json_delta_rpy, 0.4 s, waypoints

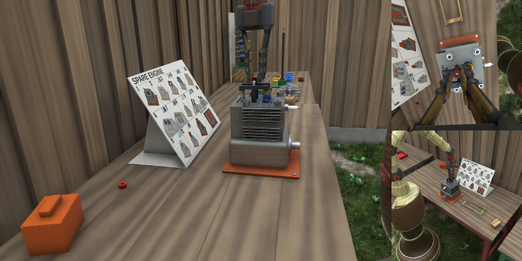R 488 -208 249, 0 0 -100, -99 15 0, 18. Base. Camera 390 629 381, 31 -89 -33, -95 -30 -7

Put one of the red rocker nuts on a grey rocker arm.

{"arm": {"position": {"x": 0.3, "y": 0.6, "z": -0.8}, "rotation": {"roll": 0.1, "pitch": 0.3, "yaw": -51.3}, "grip": 0.07}, "base": {"forward": 0.0, "left": 0.1, "turn_left": 0.0}}
